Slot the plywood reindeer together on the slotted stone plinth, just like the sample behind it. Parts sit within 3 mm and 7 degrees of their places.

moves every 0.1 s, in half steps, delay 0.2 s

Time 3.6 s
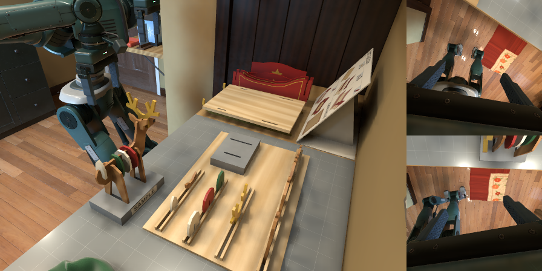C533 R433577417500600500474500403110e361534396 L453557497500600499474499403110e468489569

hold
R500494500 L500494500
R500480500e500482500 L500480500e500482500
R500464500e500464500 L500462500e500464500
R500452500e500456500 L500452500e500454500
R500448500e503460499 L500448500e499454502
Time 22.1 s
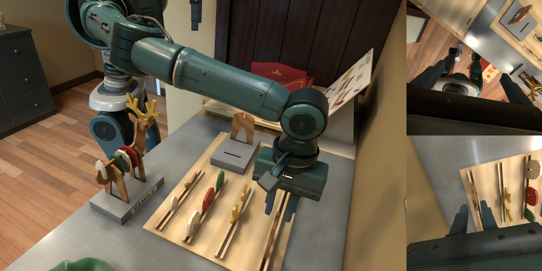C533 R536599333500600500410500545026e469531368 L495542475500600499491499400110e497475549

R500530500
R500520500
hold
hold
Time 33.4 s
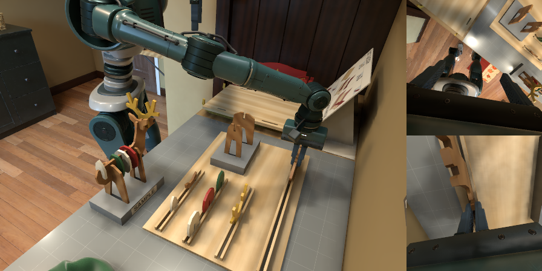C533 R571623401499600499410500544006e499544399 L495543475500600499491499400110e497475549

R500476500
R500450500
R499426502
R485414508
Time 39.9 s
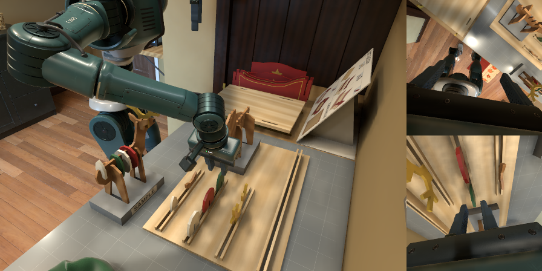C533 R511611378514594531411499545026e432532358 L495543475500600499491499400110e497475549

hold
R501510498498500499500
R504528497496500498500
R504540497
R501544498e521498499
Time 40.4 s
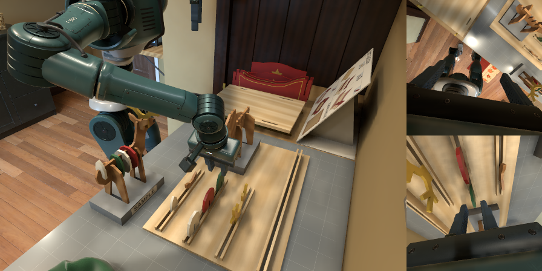C533 R511612378515594530411499545026e432532358 L495543475500600499491499400110e497475549

R500536500e518496500
R500526500
R498514499
hold
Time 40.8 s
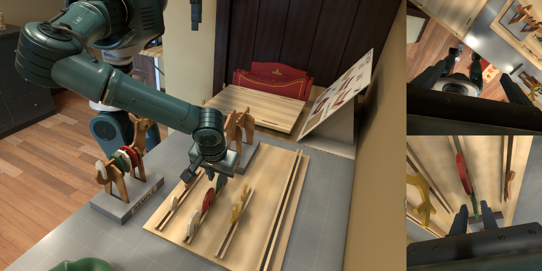C533 R511620377515594529411500545026e436532358 L495542475500600499491499400110e497474549

hold
R502500501
R502500501500500500474
hold
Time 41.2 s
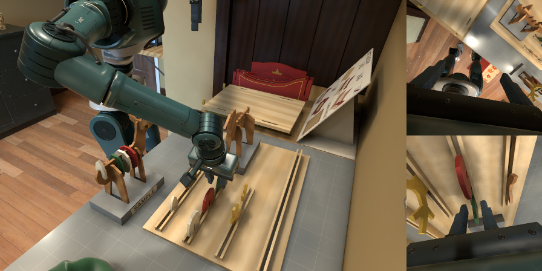C533 R511622377515594529411500545026e437532358 L495543475500600499491499400110e497474549

hold
hold
hold
hold
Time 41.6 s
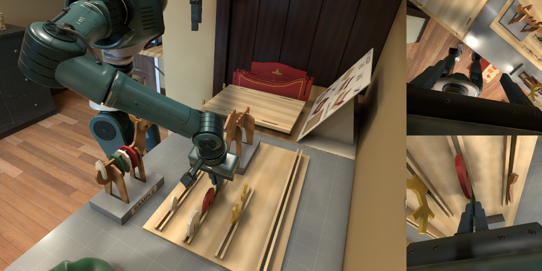C533 R511622377515594529411500545006e437532358 L495543475500600499491499400110e497474549

R500490500
R500472500
R500444500498496499500
R499414502500490500500
R500396504500480500500
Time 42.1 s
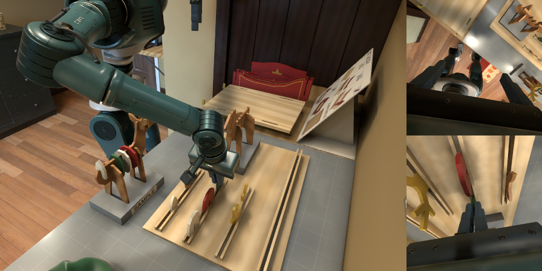C533 R511619378515594529411500545005e436532358 L495543475500600499491499400110e497474549

R502390505500468500500
R501390507500460500500
R502390510501458503500
R504390513501458503500
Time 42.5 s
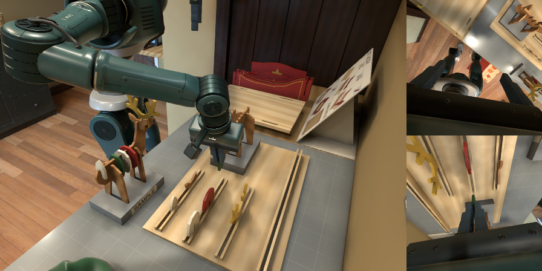C533 R511599378512594531406501533005e430531358 L495543475500600499491499400110e497474549

R507390517502458501500
R510392521500458500500
R512392524499458502500e551466506 Le499500502
R519396534499460502500e558458509
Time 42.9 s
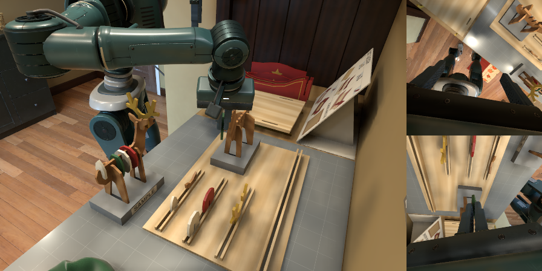C533 R512576381502594533400501504005e435528358 L495543475500600499491499400110e497474549

R524400546500460500500e564452515
R532422561502460501500e577458521
R543444575500460500500e582458528
R548474587499460502500
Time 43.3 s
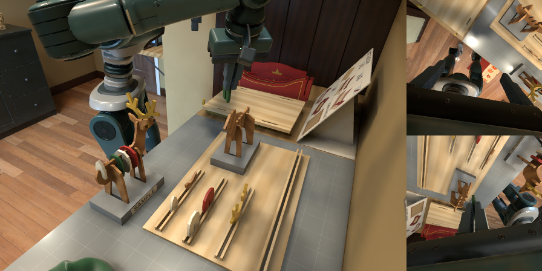C533 R514556386493594532402500478005e446521360 L495543475500600499491499400110e497474549

R551500591500460500500
R551528591502460501500
R548550583502460501500
R541570570500460500500
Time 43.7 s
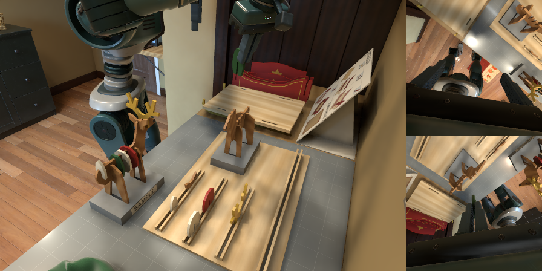C533 R523546403483594528413499450005e464513367 L495542475500600499491499400110e497474549

R533584555501460498500e556520535
R522596540501460498500e545526530
R514602525501462498500e534534522
R507594513500468500500e525532517
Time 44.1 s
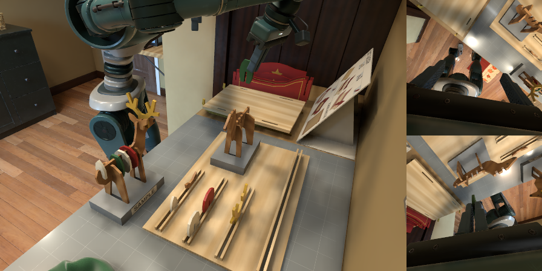C533 R533560420474594522434499425005e479515376 L495543475500600499491499400110e497474549

R503574504500478500500
R500546500501488498500
R500520500
hold
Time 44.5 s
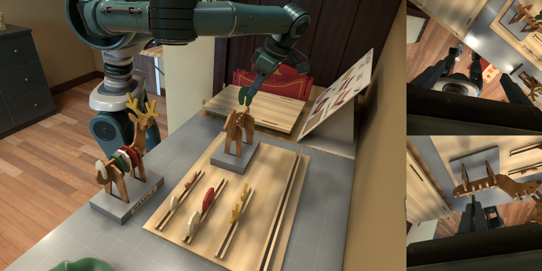C533 R536579424469594515453499412005e485522380 L495543475500600499491499400110e497475549

R500500500
hold
R498502499
R496504500
R496508500
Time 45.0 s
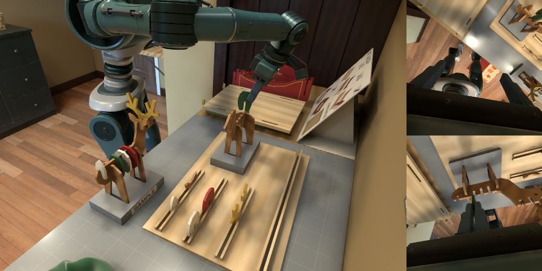C533 R535582424470594515455500411005e485523380 L495543475500600499491499400110e497475549

R497512501
R500516500
R500522500
R500526500
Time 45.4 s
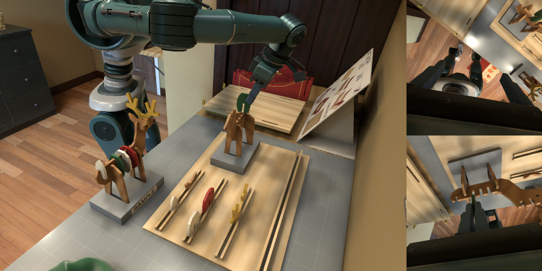C533 R535584424470594515455500411005e485523379 L495543475500600499491499400110e497475549

R500528500
R500526500
R500526500
R500526500
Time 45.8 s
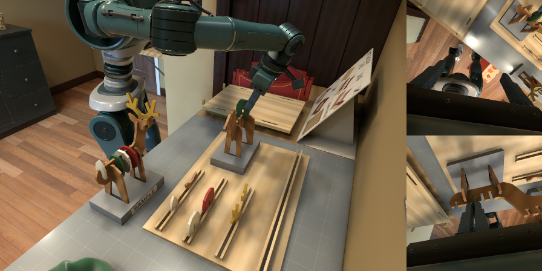C533 R535589424470594515455500411005e485526379 L495543475500600499491499400110e497475549

R500526500
R500528500
R500528500
R500522500
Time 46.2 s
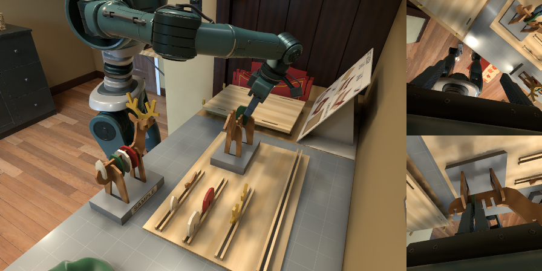C533 R535595424470594515455500411005e486528380 L495543475500600499491499400110e497475549

R500516500
R501510498
hold
hold
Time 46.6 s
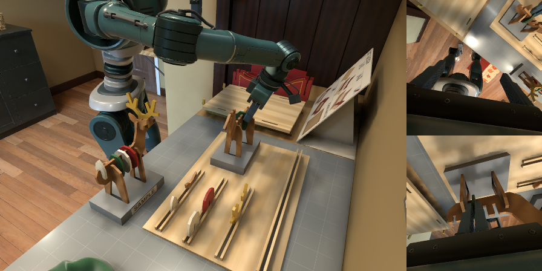C533 R535599424470594515455500411005e486530380 L495543475500600499491499400110e497475549

R500502500
hold
R500502500498500499510
R500502500498500499505
R500500500
hold
